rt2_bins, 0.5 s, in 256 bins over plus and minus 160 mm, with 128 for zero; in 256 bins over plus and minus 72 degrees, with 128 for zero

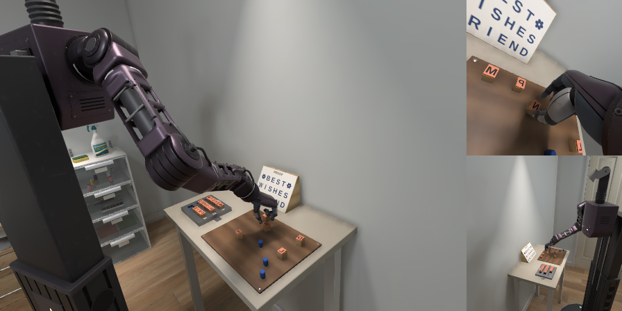R 284 -437 43, 0 0 -100, 64 -77 0, 17, tips 12 19 105, 12 60 106, 6 36 62, -9 34 55, -18 33 50. Base. Camera -355 -658 491, 85 42 -30, 41 -91 -11

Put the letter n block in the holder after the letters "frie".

0 127 129 114 128 128 128 255 128 134 128 129 120 128 128 128 128 128 128 128 128 128 128 128 128 128
